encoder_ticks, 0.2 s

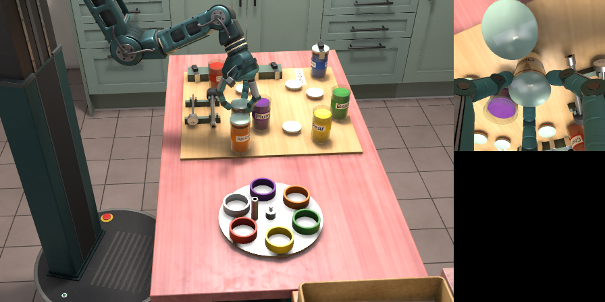R joints -10 14 102 -27 -85 -140, 499 22 114, 0 0 -100, -82 57 0, 49, tips 0 -32 152, 29 17 152, -29 17 152. Torso joints 812. Base. Camera 757 -1255 962, -18 77 -61, 98 22 -2
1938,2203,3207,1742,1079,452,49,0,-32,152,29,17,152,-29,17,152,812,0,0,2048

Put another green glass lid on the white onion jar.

1940,2204,3204,1743,1082,452,35,0,-31,152,28,16,152,-28,16,152,812,0,0,2048
